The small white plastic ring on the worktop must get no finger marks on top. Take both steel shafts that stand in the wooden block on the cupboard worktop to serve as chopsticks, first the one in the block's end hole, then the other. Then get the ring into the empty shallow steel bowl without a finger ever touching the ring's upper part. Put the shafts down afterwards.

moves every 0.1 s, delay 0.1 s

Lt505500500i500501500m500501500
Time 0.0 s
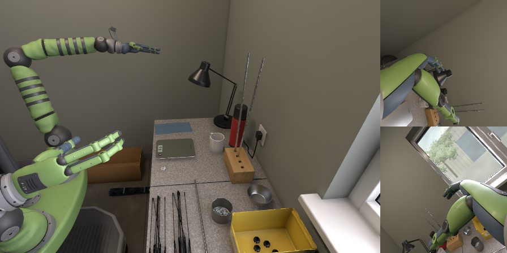C534 R449571345543506590586467461118t515472641i523610644m506610644e318610277 L448573539588502452455471416118t515527641i523390644m506390644e303575502

Lt513496502i501512502m500515501
Lt513498500i502516502
Lt513498500i505516502m502511502
Lt513495501i504516501m501515499
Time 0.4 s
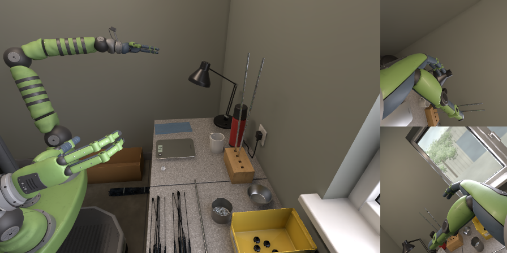C534 R449571345543506590586467461118t515472641i523610644m506610644e318610277 L448573539588502452455471416105t530525642i526406646m507404645e303575502

Lt514488502i502516499m500515498
Lt513489502i499515499m499515498
Lt513489501i498515498m499514497
Lt513490500i498515497m499514496
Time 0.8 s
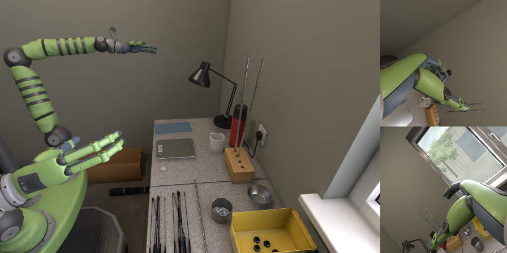C534 R449571345543506590586467461118t515472641i523610644m506610644e318610277 L448573539588502452455471416076t546514643i527424645m507422643e303575502

Lt512488499i498514496m500514495
Lt512485499i497514496m500513495
Lt511482499i497513495m500513494
Lt510480498i497513494m499512493
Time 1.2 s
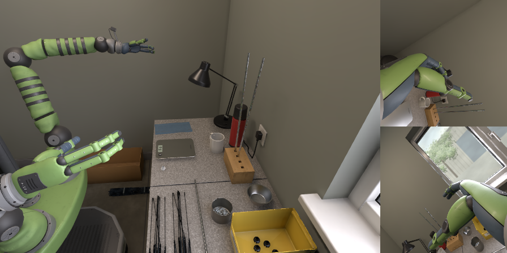C534 R449571345543506590586467461118t515472641i523610644m506610644e318610277 L448573539588502452455471416041t563498642i524443640m506440637e303575502

Lt509483497i497513494m499512493
Rt505500500i500499500m500499500 Lt509483496i498512493m499511494
Rt513504502i501488502m500485501 Lt507480495i498512492m500510494
Rt513502500i502484502 Lt506481495i498511492m500509495
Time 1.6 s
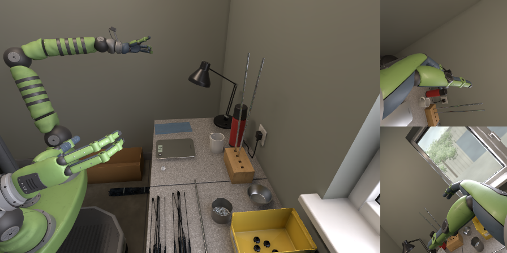C534 R449571345543506590586467461118t519473641i523609644m506609644e318610277 L448573539588502452455471416001t576474638i521460631m505456628e303575502

Rt513502500i505484502m502488502 Lt505481494i498510492m500509495
Rt513505501i504484501m501485499 Lt503479493i499507493m500508495
Rt514512502i502484499m500485498 Lt503481493i499504495m500508495
Rt513511502i499485499m499485498 Lt501480492
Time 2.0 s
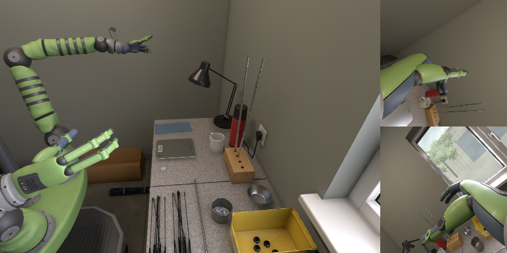C534 R449571345543506590586467461094t537478642i528586646m507587644e318610277 L448573539588502452455471416000t582448630i518473621m505468621e303575502

Rt513511501i498485498m499486497 Lt500482492
Rt513510500i498485497m499486496 Lt500484492
Rt512511499i498486496m499486495 Lm500501500
Rt512511499i497486496m500487495 Lt500495497
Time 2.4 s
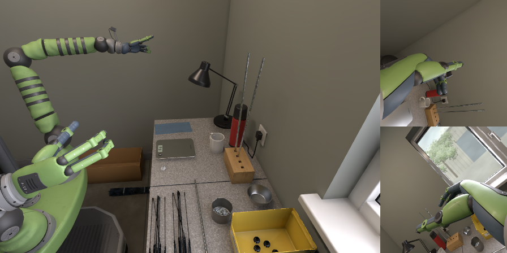C534 R449571345543506590586467461055t557494643i526563642m506566639e318610277 L448573539588502452455471416000t583424619i518473620m505472619e303575502

Rt511510498i497487495m500487494 Lt499497499
Rt511511497i497487494m500488493 Lt499498499
Rt510515497i497487494m499488493
Rt509519497i498488493m499489493 Lt499499500
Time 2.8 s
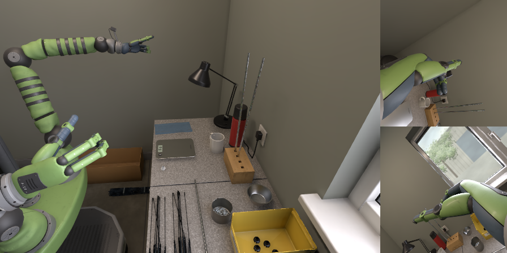C534 R449571345543506590586467461024t572509639i521546635m505549631e318610277 L448573539588502452455471416000t582421618i518473620m505472619e303575502

R500498500t508522496i498488492m500490494 L500498500t499498500
R500494500t507522495i498489492m500491495e500495500 L500495500e500495500
R500489500t505521495i498490492m500491496e500489500 L500489500t501500500e500489500
R500482501t504523494i499493493m499492496e500482500 L500483501e500482501
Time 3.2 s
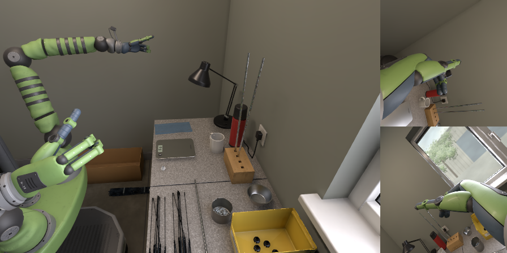C534 R449570345543506590586467461000t582537634i519530625m505536623e318608277 L449571539588502452455471416000t581420618i518473620m505472619e303574501

R500477501t502522493i499496495m500492495e500477500 L500477501e500477500
R499471501t502519492i499499497e500473501 L500471501t500501501e501474499
R499468500t500518492m500497498e500471502 L499468500t499500500e501473498
R499470500t498520491e500472502 L499470500e501473498
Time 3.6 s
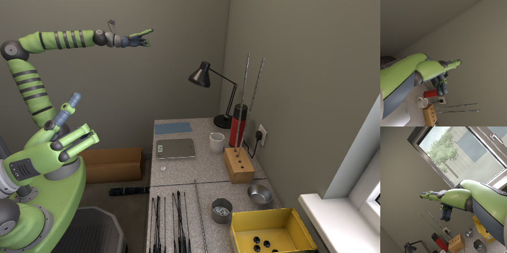C534 R449560345543506590586467461000t585563624i518527619m505529619e318600278 L448562539588502452455471416000t582421618i518473620m505472619e303565501

R500473500e500473501 L500472500t501500500e500474499
R500474501t499508497e500474500 L500474500t501502501e500474500
R500474501e500474500 L500474500t501500500e500474500
R500473501e500474500 L500473500e500474500
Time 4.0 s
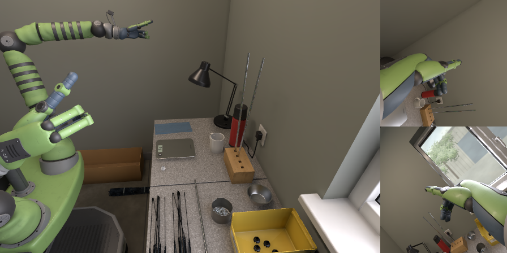C534 R449552345543506590586467461000t583578618i517527619m505528619e318592278 L448553539588502452455471416000t582422618i518473620m505472619e303559501

R500474500t500501500e500475499 L500474500e500475500
R500475500e500476499 L500475500e500475501
R500475500e500475499 L500475500e500475500
R499474500e500474500 L499474501t499500500e500474500
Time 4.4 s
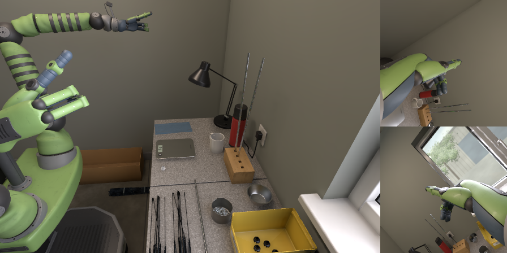C534 R449543345543506590586467461000t582579618i517527619m505528619e318583278 L449544539588502452455471416000t582421618i518473620m505472619e303550501

R499473500t499501500e500474500 L499473501e500474500
R499473501e500474500 L499474501t499499500e500474500
R500474501e500474500 L500474500t499498500e500474500
R500475501e500474500 L500475500e500474500
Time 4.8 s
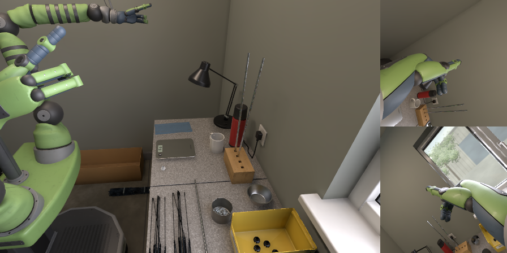C534 R449534345543506590586467461000t582580618i517527619m505528619e318574278 L448535539588502452455471416000t581420618i518473620m505472619e303540501

R500475500e500475500 L500475500t501500500e500474501
R500474500e500475500 L500474500t501502501e500474500
R500474500e500475500 L500474500t501502501e500475500
R500474500e500475500 L500475500t501502501e500475500
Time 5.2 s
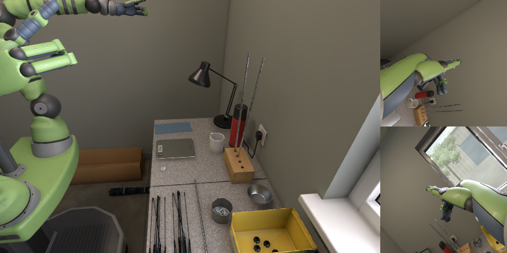C534 R449525345543506590586467461000t581580618i517527619m505528619e318565278 L448526539588502452455471416000t582420618i518473620m505472619e303531501

R500477500e500476499 L500478501t501501500e499475501
R500481501e500479497 L500481501e498476503
R500487501e500485497 L500487500e498483503
Lt500499500e499491501
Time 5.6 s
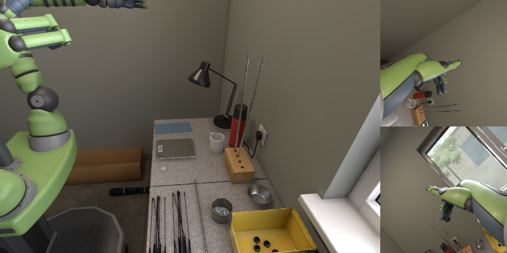C534 R449517345543506590586467461000t581580618i517527619m505528619e318555277 L449518539588502452455471416000t583422618i518473620m505472619e303521502

L499498501
hold
hold
hold
L501500500
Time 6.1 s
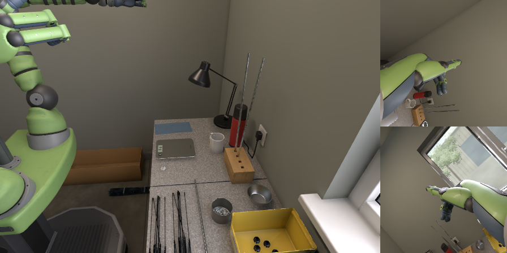C534 R449517345543506590586467461000t581580618i517527619m505528619e318555277 L448518539588502452455471416000t582421618i518473620m505472619e303520502

R501501502499500500500 L503501499501501501500
R503504505497501501500 L506504497503502502500
R507509511495502501500 L513508493507503504500
R510513516493502502500 L519512490510505506500
R514517522490503502500 L526515487512507508500
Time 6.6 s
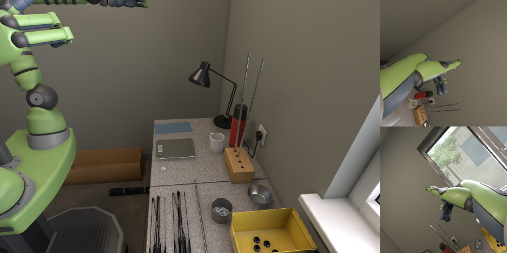C534 R450519347544510589586466461000t581580618i517527619m505528619e319552279 L451520537586507450453474415000t582421618i518473620m505472619e306519502

R516521525488503502500 L530518484514509509500
R518523528487503503500 L533521483515510510500
R518524530486503503500 L534523482516510510500
R519525531485503503500 L535525481516511509500
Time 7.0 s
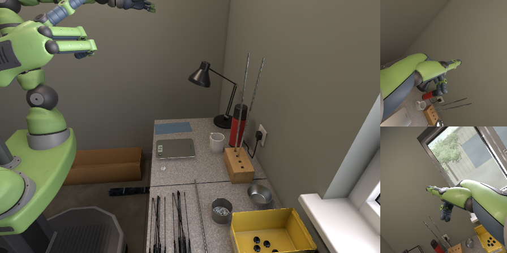C534 R455526354546521586586464463000t581580618i517527619m505528619e321545284 L460527532580523445448481417000t582421618i518473620m505472619e314518504

R519526533485502502500 L535527481515512508500
R520527535484501502500 L537528479514513507500
R521528537483501502500 L538531478514513507500
R521529540482500501500 L539534478514514505500
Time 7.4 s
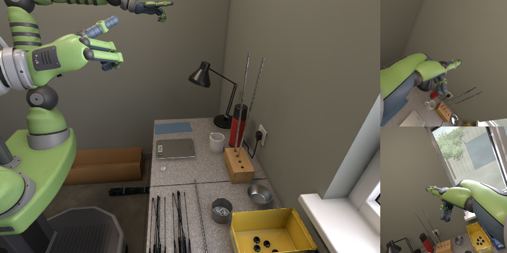C534 R463537367547540578586459469000t581580618i517527619m505528619e328531297 L474539524567544440436491423000t582421618i518473620m505472619e331517508

R522531543482499501500 L539537477514515504500
R522533545482498500500 L540540476513515503500
R523534545481497500500 L540541475512515501500
R523535545482496499500 L539541475512514500500t500499500
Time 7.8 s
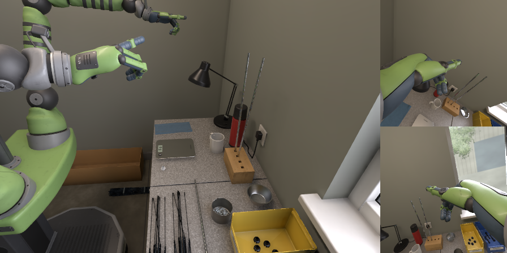C534 R470548379546555569586455478000t581580618i517527619m505528619e336524307 L485551517555556438425498433000t582421618i518473620m505472619e344518509

R522536545482495498500 L538541476511513498500
R522537544483494498500 L537540475512511497500
R522538544484493497500 L537540475512510496500
R523539543485492497500 L537539473513509495500t499499500
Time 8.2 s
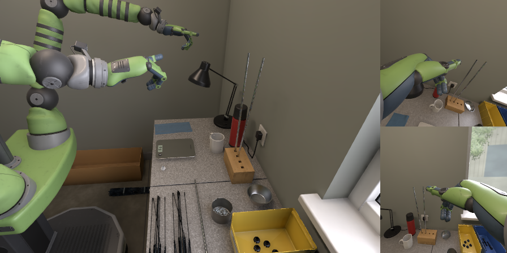C534 R479563396543570557586450496000t581580618i517527619m505528619e354516322 L501568508544565439415509448000t582420617i518473620m505472619e363523511

R522541542485491496500 L537538473514507494500
R522543541486490496500e555504520 L538536472515505493500
R523543539488489496500 L537535472516503492500
R524545536490488496500 L537533472517502492500
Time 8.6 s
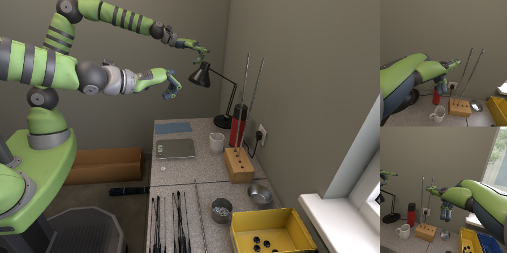C534 R487577409541577549584447512000t581580618i517527619m505528619e367516328 L513580500543572445412521458000t581419617i518473620m505472619e373527512

R523545534491487496500 L536531471518500492500
R522545531492487495500 L536528471519498493500
R522544529493487495500 L535526471520497493500
R521543526494487495500 L534524471520496494500
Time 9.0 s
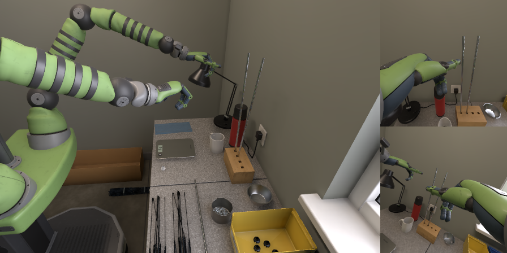C534 R495593421538581545578446531000t581580618i517527619m505528619e388522333 L526593492549578461414537465000t581419617i518473620m505472619e385533511

R520542525495487495500 L533522472520495494500
R518538522496489495500 L530520475518494495500
R516533518497490495500 L526516478516494496500
R512525514498492496500 L518512484513495497500
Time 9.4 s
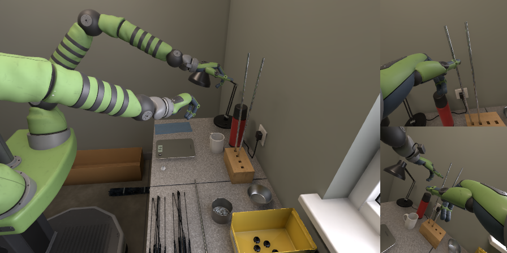C534 R502608430536582545569445546000t581580618i517527619m505528619e406532334 L539601483556581482418550471000t581419617i518473620m505472619e397536497

R508517509 L512506488509497498500
R503508505500497499500 L506503494
R500503502500499499500 L502500498502499499500
hold
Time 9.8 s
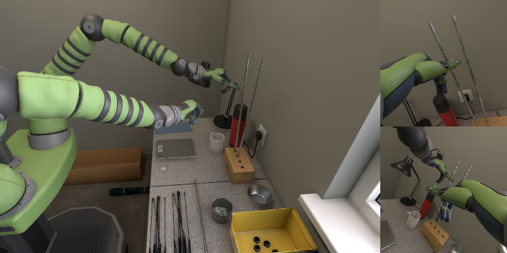C534 R506616434535582546564443552000t581580618i517527619m505528619e414539334 L545605479558581495421555474000t581419617i518473620m505472619e403539487

hold
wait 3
R498498501 L498499500
hold
hold
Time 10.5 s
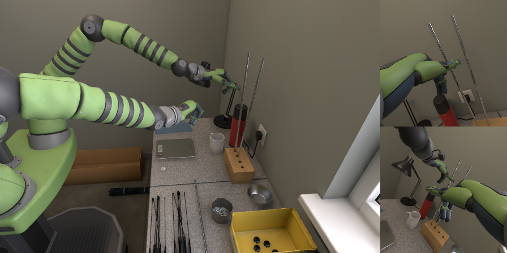C534 R506616435535581546563443552000t581580618i517527619m505528619e414540334 L545605479559581496421556474000t581419617i518473620m505472619e403539486

L498499500
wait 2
L502498501
L507498502
L515498504
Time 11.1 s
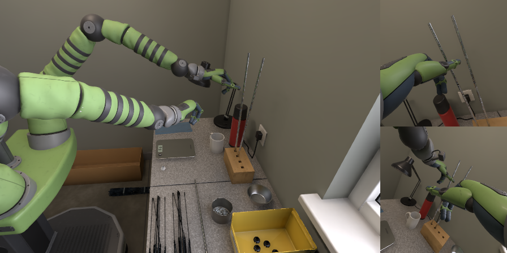C534 R506616435535581546563443552000t581580618i517527619m505528619e414539334 L545605479559581496421556474000t581419617i518473620m505472619e403539487

L522499504
L528498504
L530499503
L528498501
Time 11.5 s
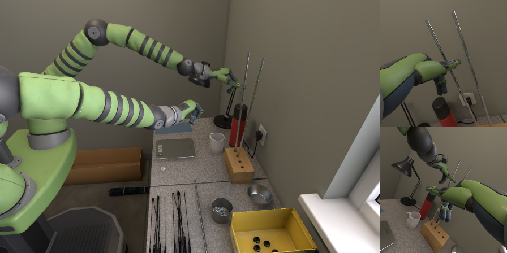C534 R506616435535581546563443552000t581580618i517527619m505528619e414539334 L552605481559581496421556474000t581419617i518473620m505472619e408543483

L523497498
L518497497501500500500
L513497495
L508497495
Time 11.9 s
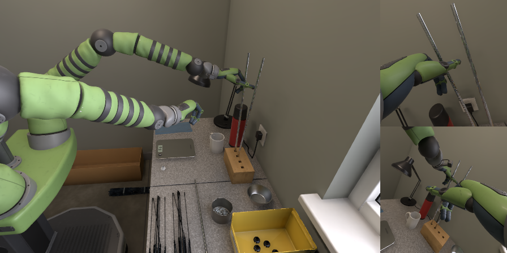C534 R506616435535581546563443552000t581580618i517527619m505528619e414539334 L561605481558581496421555474000t581419617i518473620m505472619e415551474

L504497497
L501498499
hold
hold
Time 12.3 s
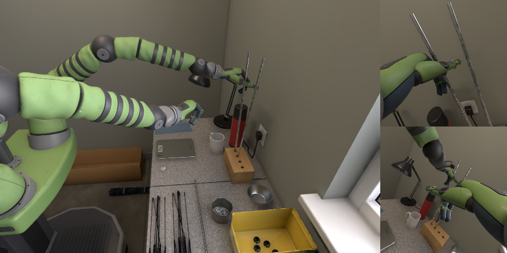C534 R506616435535581546563443552000t581580618i517527619m505528619e414539334 L564604480558581496421556474000t581419617i518473620m505472619e418554468

hold
Lt495502505
hold
Lt494502505
Lt494502505
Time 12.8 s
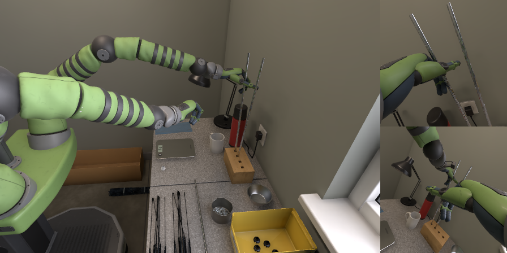C534 R506616435535581546563443552000t581580618i517527619m505528619e414539334 L564604479558581496421556474000t577421621i518473620m505472619e418554467

Lt494502505
Lt494502504
Lt494502504
Lt494502504
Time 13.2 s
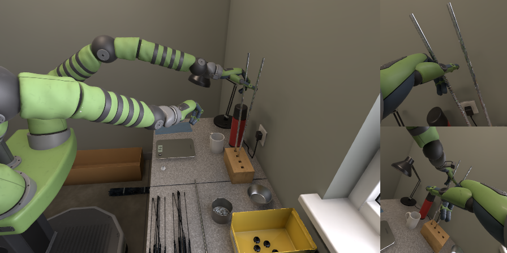C534 R506616435535581546563443552000t581580618i517527619m505528619e414539334 L564604479558581496421556474000t569424627i518473620m505472619e418554468

Lt493501504
Lt493499502i500499499
Lt492496501
Lt491494499
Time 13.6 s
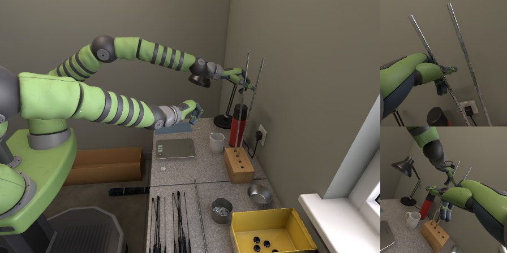C534 R506616435535581546563443552000t581580618i517527619m505528619e414539334 L564604479558581496421556474000t560425631i518473619m505472619e418554468

Lt491491498
L498498501t491489497i500501500
L498495501t492496500i500503499
L498489501
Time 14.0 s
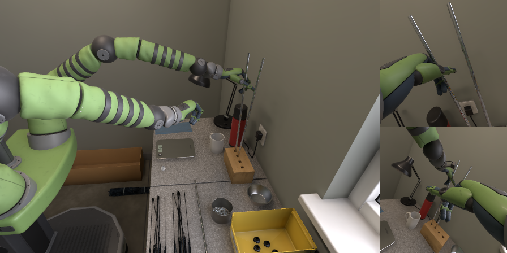C534 R506616435535581546563443552000t581580618i517527619m505528619e414539334 L564604479558581496421555474000t556425632i518472620m505472619e418554468

L498479502
L497470503500500499500
L496461502t495497500i499498500
L493456502501500499500i500497501
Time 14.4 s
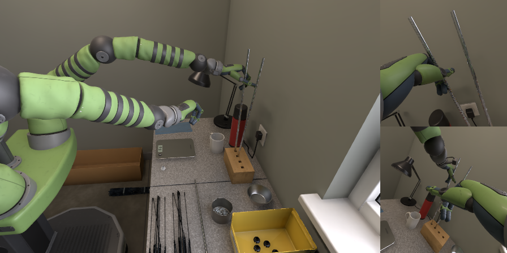C534 R506616435535581546563443552000t581580618i517527619m505528619e414539334 L564599480558581496421556474000t553424632i518474619m505472619e417554464

L485458498503501498500t494497501i500497501
R499500500 L477465494504502497500t494497500e478472499
R499500501 L470476492504503497500t494497500i500499500
R498501501 L468487488504504498500t492489496i499502498
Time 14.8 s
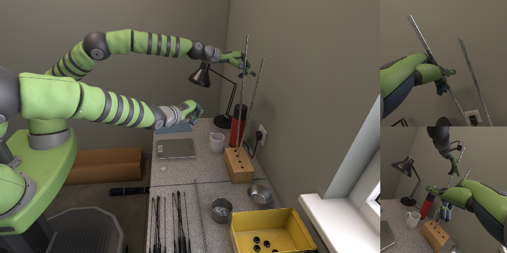C534 R506616435535581546563443552000t581580618i517527619m505528619e414539334 L560584480560580497422558476000t555431636i518470621m505472619e412548461

R499501501 L467493487504504498500
R499501501500499500500 L462495484503505498500
R499501502 L453495479501507498500e463471557
R499501501 L445494473500511498500e460474555
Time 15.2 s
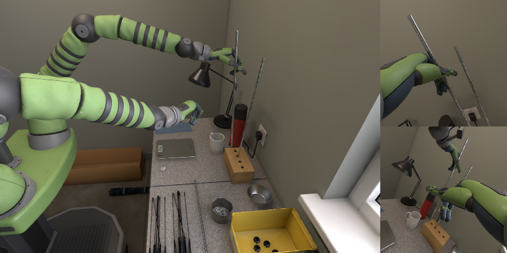C534 R506617435535581546563443553000t581580618i517527619m505528619e415540334 L548581475563578498423561483000t556434636i518470620m505472619e397532480

R498501502 L442495469499515499500e460480551
R499502501 L444497470499518500500e464486546
R499502501 L450499473499520503500e470493542
R499502501 L456500476500520505500
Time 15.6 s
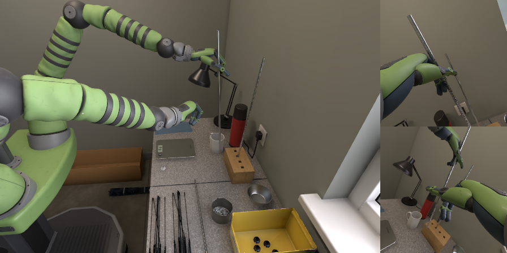C534 R506617435535581546563443553000t581580618i517527619m505528619e415541334 L531580465563577489422563494000t556434636i518470620m505472619e386527493

L464500481501519506500
R499501501 L472501485502516505500
L481500491502512504500
R499500500 L489500494501508503500
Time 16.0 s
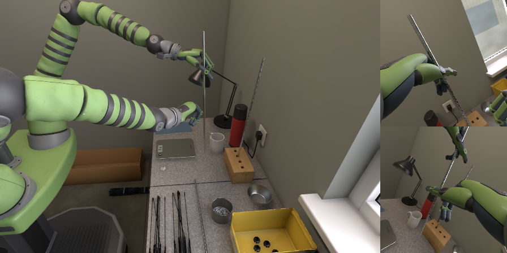C534 R506618436535581546563443553000t581580618i517527619m505528619e416541334 L517580457555580477420559513000t556433636i518470620m505472619e379526504

L494499497
hold
hold
hold
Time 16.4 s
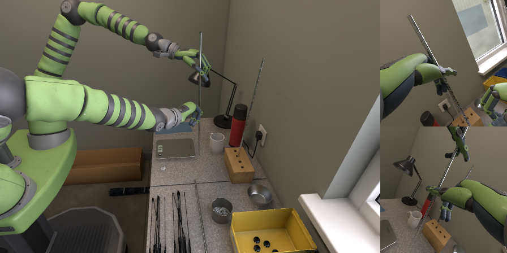C534 R506618436535581546563443553000t581580618i517527619m505528619e416541334 L514580456552581474420557519000t556433636i518470620m505472619e378527507

hold
L499499500
R500499501
R502499504
R506499509499499500500
R511499515499499499500
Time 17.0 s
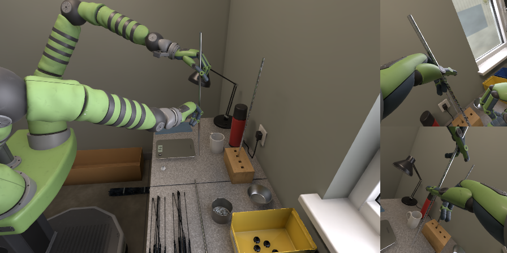C534 R507618437535581546563443553000t581580618i517527619m505528619e417541335 L514580456552582474420557519000t556433636i518470620m505472619e378527507

R515499520
R518499524
R518498526500500499500
R515498524
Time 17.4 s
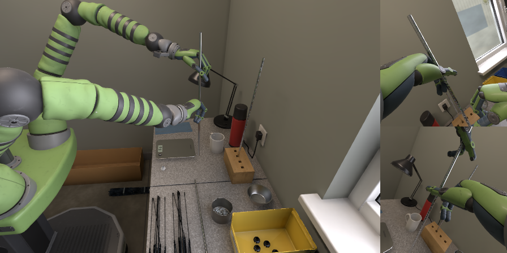C534 R512618444535582546562443554000t581580618i517527619m505528619e421545342 L514580456552582474420557519000t556433636i518470620m505472619e378527507

R511498520
R506498517
R503498513
R500499509
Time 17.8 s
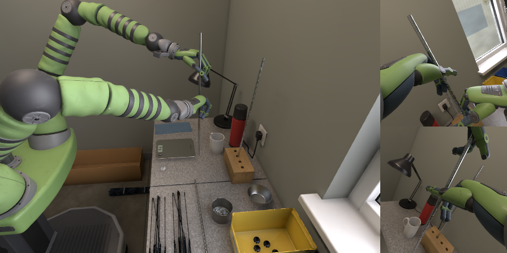C534 R516618450535582546562443554000t581580618i517527619m505528619e423547347 L514580456552582474420557519000t556433636i518470620m505472619e378527507

R500499504
hold
hold
hold
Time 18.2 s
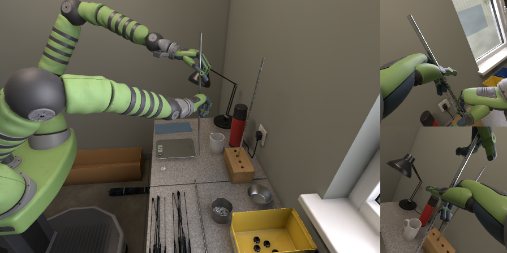C534 R517618453535581546561443554000t581580618i517527619m505528619e424547349 L514580456552582474420557519000t556433636i518470620m505472619e378527507

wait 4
Rt494498505
hold
Rt494498504
Rt494498504
Rt494499504
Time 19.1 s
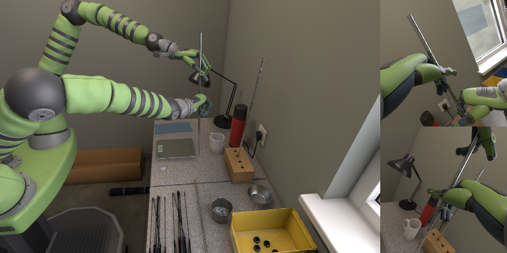C534 R517618453535581546561443554000t574578623i517527619m505528619e424547349 L514580456552582474420557519000t556433636i518470620m505472619e378527507

Rt493500503
Rt493500503
Rt494498504
Rt495493506
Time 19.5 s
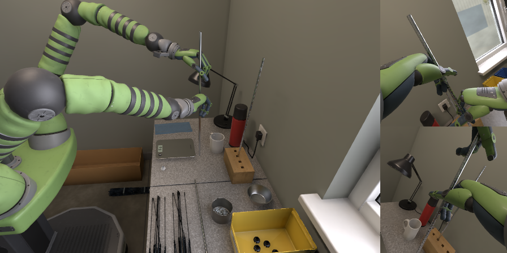C534 R517618453536581546561443554000t566576628i517527619m505528619e424547349 L514580456552581474420557519000t556433636i518470621m505472619e378527507

R499499499t495492506i501500501
Rt493499503
Rt491507499
Rt490514495
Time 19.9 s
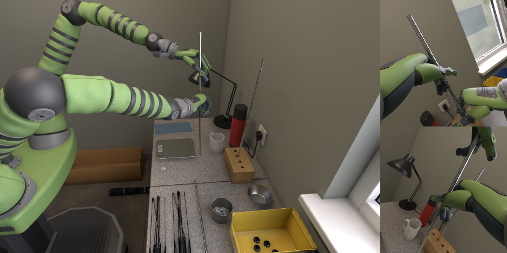C534 R516618453536581546561443554000t557572634i518527620m505528619e424547349 L514580456552581474420557519000t556433636i518470621m505472619e378527507

Rt489518492i499500499
Rt491513495
Rt492507499i499499498
Rt493503500i498497497
